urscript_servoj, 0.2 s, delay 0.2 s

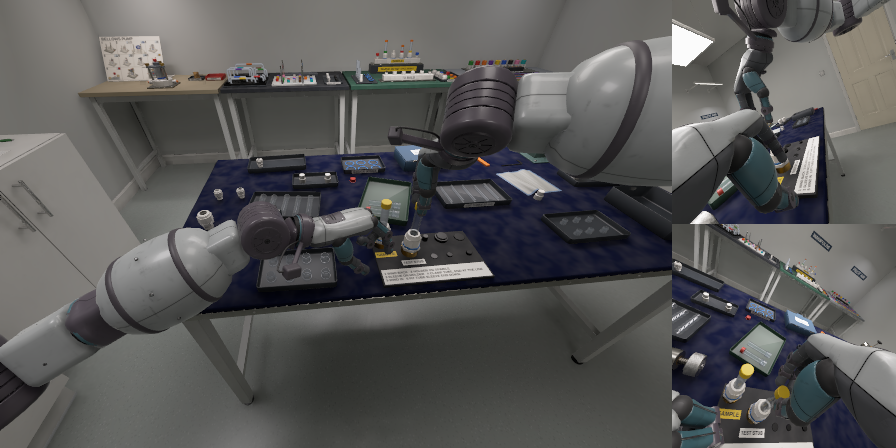R joints 143 54 -105 123 61 -80 88, 716 -200 164, 0 0 -100, 96 -26 0, 18, tips 21 38 153, 34 77 154, 9 76 154. L joints 82 40 -57 118 74 -36 -1, 643 -102 77, 5 -57 -82, -41 73 -54, 32, tips 18 -16 154, 23 -83 155, 9 -54 93. Torso joints 296. Base. Head -1 40. Camera 259 -3 494, 76 -2 -65, -2 -100 0
servoj([2.5033, 0.9482, -1.8405, 2.1448, 1.0648, -1.3983, 1.5276]) # right
rq_move(217) # right
set_thumb([0.021, 0.038, 0.153]) # right
set_index([0.034, 0.077, 0.154]) # right
set_middle([0.009, 0.076, 0.154]) # right
servoj([1.4301, 0.6901, -0.9984, 2.0559, 1.2920, -0.6209, -0.0094]) # left
rq_move(186) # left
set_thumb([0.018, -0.016, 0.154]) # left
set_index([0.023, -0.083, 0.155]) # left
set_middle([0.009, -0.054, 0.093]) # left
set_torso([0.296])
set_base([0.000, 0.000, 0.0000])
set_head([-0.0234, 0.7035])

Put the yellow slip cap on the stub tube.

servoj([2.5584, 0.9299, -1.8074, 2.1257, 1.1413, -1.4366, 1.4977]) # right
rq_move(182) # right
set_thumb([0.021, 0.029, 0.153]) # right
set_index([0.034, 0.087, 0.155]) # right
set_middle([0.009, 0.086, 0.154]) # right
servoj([1.4354, 0.7326, -0.9832, 2.0638, 1.3679, -0.6200, -0.0570]) # left
rq_move(218) # left
set_thumb([0.022, -0.031, 0.153]) # left
set_index([0.023, -0.084, 0.155]) # left
set_base([0.000, 0.000, -0.0007])
set_head([-0.0255, 0.7044])
